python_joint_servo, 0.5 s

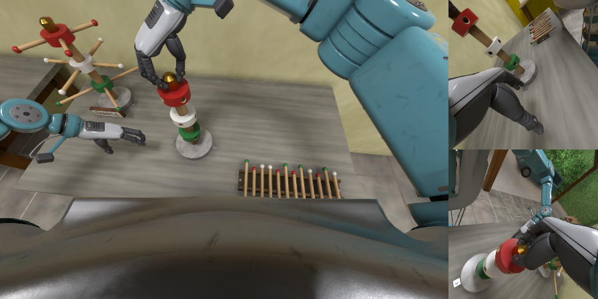R joints 96 -2 -75 68 112 -78 -48, 418 130 345, -1 2 -100, -46 89 2, 23, tips 15 27 124, 22 63 125, 4 66 125. L joints 43 89 -63 115 112 -43 -63, 346 341 132, 0 0 -100, -35 94 0, 94, tips 15 8 124, 21 -101 125, 4 -102 126. Torso joints 326. Base. Head 0 65. Camera 122 1 598, 42 0 -91, 1 -100 0
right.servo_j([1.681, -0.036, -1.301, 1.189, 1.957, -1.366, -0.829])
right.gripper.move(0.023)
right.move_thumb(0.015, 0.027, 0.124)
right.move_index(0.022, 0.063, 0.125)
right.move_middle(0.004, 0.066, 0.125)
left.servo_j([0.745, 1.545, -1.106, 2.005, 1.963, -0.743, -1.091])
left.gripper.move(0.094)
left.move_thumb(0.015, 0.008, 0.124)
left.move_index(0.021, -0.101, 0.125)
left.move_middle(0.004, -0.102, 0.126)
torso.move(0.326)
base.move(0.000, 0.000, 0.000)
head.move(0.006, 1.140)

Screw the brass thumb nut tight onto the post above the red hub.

right.servo_j([1.783, 0.115, -1.453, 1.563, 1.651, -1.041, 0.034])
right.gripper.move(0.008)
right.move_thumb(0.017, 0.052, 0.115)
right.move_index(0.021, 0.048, 0.119)
right.move_middle(0.005, 0.056, 0.121)
left.servo_j([0.744, 1.542, -1.106, 2.002, 1.962, -0.743, -1.092])
left.move_middle(0.004, -0.101, 0.125)
